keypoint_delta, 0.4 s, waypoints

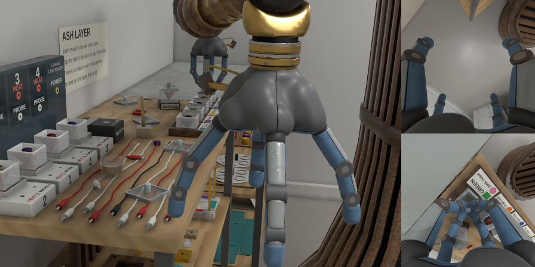R 36 321 1773, -1 100 0, -16 0 -99, 14, tips 0 -16 178, 17 0 178, 0 17 178, -16 0 178. L 87 259 569, 0 100 0, 2 0 100, 195, tips 0 110 179, 110 0 179, 0 -110 179, -110 0 179. Camera 399, 1 27 96, 100 -3 0

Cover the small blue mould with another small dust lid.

R500492500502500510499500491t500495501i505500500m500505500r494500500 L500501500500499500500500500
